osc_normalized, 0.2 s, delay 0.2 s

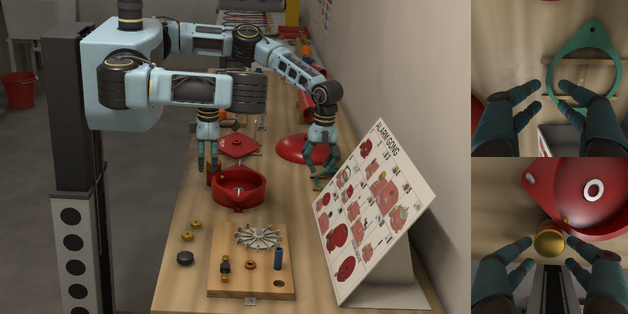R 251 41 69, 0 0 -100, 8 -100 0, 48, tips 18 -32 131, 19 32 131, -19 32 131, -19 -32 131. L 575 64 63, 0 0 -100, 100 1 0, 24, tips 19 20 131, 19 -20 131, -19 -20 131, -19 20 131. Base. Camera 335 -1371 733, 0 91 -41, 100 2 4

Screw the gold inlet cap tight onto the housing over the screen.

[0.000, 0.000, 0.000, 0.000, 0.000, 0.000, 0.59, 0.000, -0.038, 0.001, 0.000, 0.036, 0.001, 0.000, -0.022, 0.001, 0.000, 0.022, 0.001, 0.000, 0.000, 0.000, 0.000, 0.000, 0.000, 0.58, 0.000, 0.000, 0.000, 0.000, 0.000, 0.000, 0.000, 0.000, 0.000, 0.000, 0.000, 0.000, 0.000, 0.000, 0.000]
